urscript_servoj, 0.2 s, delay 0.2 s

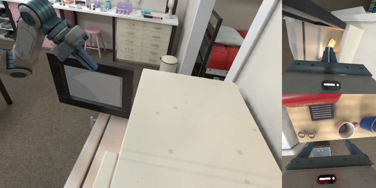R joints 48 0 68 0 -116 0, 725 -240 183, 0 0 -100, 0 -100 0, 110. L joints 31 44 117 40 -99 112, 614 439 374, 67 6 -74, 74 7 67, 3. Torso joints 815. Camera 821 -33 667, -6 78 -62, 98 15 10
servoj([0.8388, -0.0004, 1.1839, -0.0012, -2.0197, 0.0000]) # right
rq_move(0) # right
servoj([0.5379, 0.7696, 2.0363, 0.6980, -1.7265, 1.9498]) # left
rq_move(248) # left
set_torso([0.815])

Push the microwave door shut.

servoj([0.8390, 0.0004, 1.1830, -0.0005, -2.0191, -0.0001]) # right
servoj([0.5725, 1.0265, 1.8344, 0.9643, -1.7534, 1.9159]) # left
rq_move(240) # left
